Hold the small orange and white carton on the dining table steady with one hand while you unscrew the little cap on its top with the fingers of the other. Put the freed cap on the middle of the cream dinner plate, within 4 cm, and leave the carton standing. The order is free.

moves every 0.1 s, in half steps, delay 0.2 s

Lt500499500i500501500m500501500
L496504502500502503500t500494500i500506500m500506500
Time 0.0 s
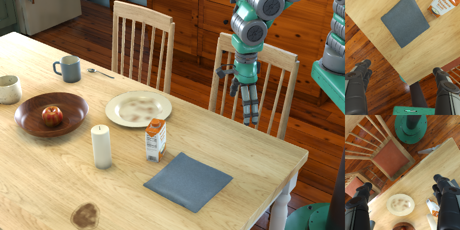C533 R562669651500600500522500402126t500425646i512574647m488574647e619577666 L551682547500600500478500598126t500575645i512426647m488426647e609591562

L492508503503504508500t500488500i500512500m500512500
L482516505508508515500t500488500i500512500m500512500
L474526509513514525500t500494500i500499500m500499500
L464536511515518534500t500495501i500504501m500504501
L463544512514520542500t500504500i500503500m500503500
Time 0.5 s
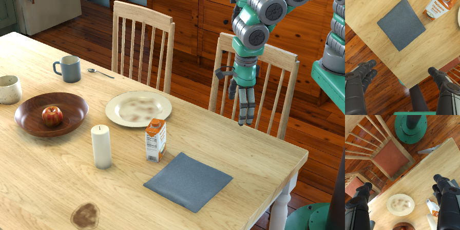C533 R562669651500600500522500402126t500425646i512574647m488574647e619577666 L548684548493600504483495598108t500563646i512438647m488438647e610591560

L461548514516522546500t500500499i500503499m500503499
L460552515514522547500t500498499i500502499m500502499
L456552517512520550500t500490501i500505501m500505501
L459552517510520549500t500480502i500515502m500515502
L459548517509518548500t500499500i500502500m500502500
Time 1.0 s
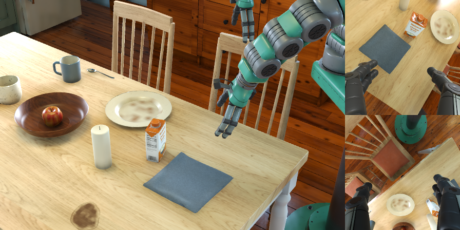C533 R562669651500600500522500402126t500425646i512574647m488574647e619577666 L536696552459589521506479598104t500561646i512440647m488440647e617599545

L462546520507516546500t500495500i500506500m500506500
L464540517506512542500t500510498i500493498m500493498e523610435
L472530510504508532500i500494499m500494499e518592455
L481522507503506524500t500507499e514574469
L485516508501506520500
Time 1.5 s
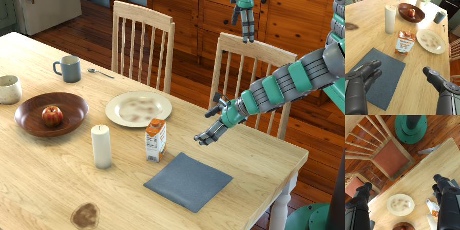C533 R562669651500600500522500402126t500425646i512574647m488574647e619577666 L525708557432564535529480594096t500557646i512444647m488444647e624628523

L486518509503504518500e509560484
L484516510503504518500e502552489
L484516510501504517500e495542490
L485516508501504517500e492532493
L486516507500504516500e488528495
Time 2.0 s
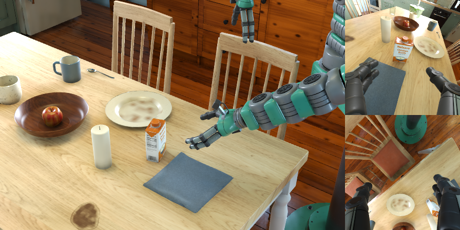C533 R562669651500600500522500402126t500425646i512574647m488574647e619577666 L521712559424552539536483592102t500560646i512441647m488441647e626640519

L485516505500504516500e486526495
L483512504500502516500e484526497
L483510504501502517500e487528497
L483512504501502517500e487534497
L474522509500504527500e475556502
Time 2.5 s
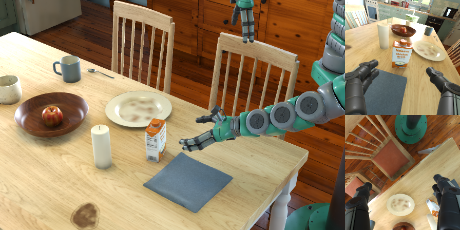C533 R562669651500600500522500402126t500425646i512574647m488574647e619577666 L517715561419541542541489591102t500560646i512441647m488441647e622648518

L460530518501506538500e457578510
L457532518501504535500e446568519
L462526520501502523500e446544525
L470516516501500511500e457520521
L481510510e470506516
